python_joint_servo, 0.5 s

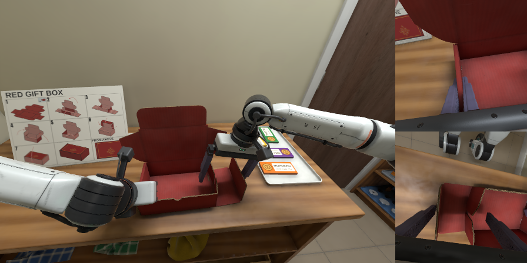R joints 85 45 -82 105 -86 82 -118, 452 -133 42, 1 24 -97, 3 97 24, 128. L joints 112 31 -124 132 -128 69 -69, 450 119 24, 58 -1 -82, -2 -100 0, 9. Torso joints 282. Base. Camera 157 -13 449, 81 -11 -57, -14 -99 0
right.servo_j([1.480, 0.779, -1.436, 1.837, -1.505, 1.439, -2.059])
right.gripper.move(0.128)
left.servo_j([1.959, 0.537, -2.166, 2.309, -2.233, 1.206, -1.203])
left.gripper.move(0.009)
torso.move(0.282)
base.move(0.000, 0.000, 0.000)

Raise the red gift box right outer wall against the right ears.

right.servo_j([1.473, 0.730, -1.474, 1.817, -1.531, 1.407, -2.030])
left.servo_j([1.950, 0.534, -2.170, 2.303, -2.241, 1.202, -1.199])
left.gripper.move(0.000)
torso.move(0.284)
